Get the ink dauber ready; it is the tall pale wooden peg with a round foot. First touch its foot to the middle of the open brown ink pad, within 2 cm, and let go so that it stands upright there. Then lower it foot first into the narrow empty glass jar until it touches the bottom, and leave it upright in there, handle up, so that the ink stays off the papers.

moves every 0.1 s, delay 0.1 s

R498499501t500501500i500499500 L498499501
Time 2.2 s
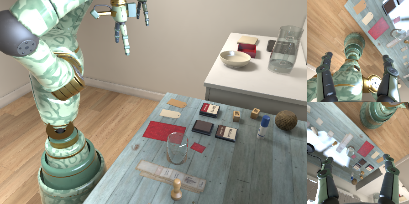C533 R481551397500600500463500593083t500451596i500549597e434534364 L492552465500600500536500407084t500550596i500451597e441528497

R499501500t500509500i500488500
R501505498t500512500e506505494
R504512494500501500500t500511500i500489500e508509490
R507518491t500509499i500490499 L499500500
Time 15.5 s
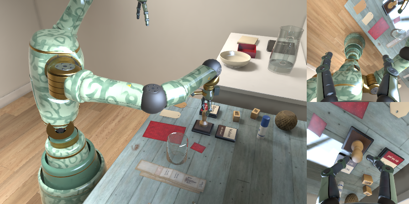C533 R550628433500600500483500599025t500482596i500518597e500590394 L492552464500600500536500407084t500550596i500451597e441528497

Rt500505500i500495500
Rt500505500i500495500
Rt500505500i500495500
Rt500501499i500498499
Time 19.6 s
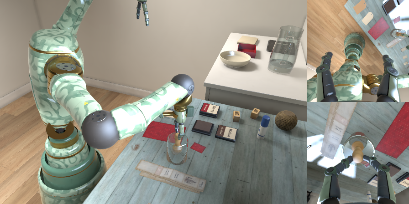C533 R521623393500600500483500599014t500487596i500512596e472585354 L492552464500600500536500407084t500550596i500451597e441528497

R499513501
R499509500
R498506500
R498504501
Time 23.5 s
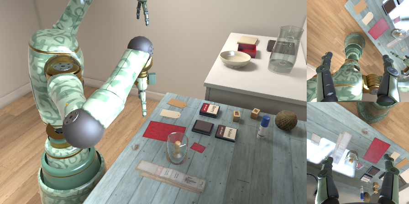C533 R493598398500600500483500599083t500450596i500550597e463580349 L492552464500600500536500407084t500550596i500451597e441528497

hold
hold
hold
hold
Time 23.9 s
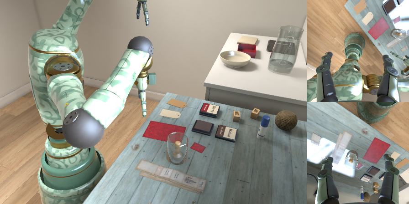C533 R493598398500600500483500599083t500450596i500550597e463580349 L492552464500600500536500407084t500550596i500451597e441528497

done
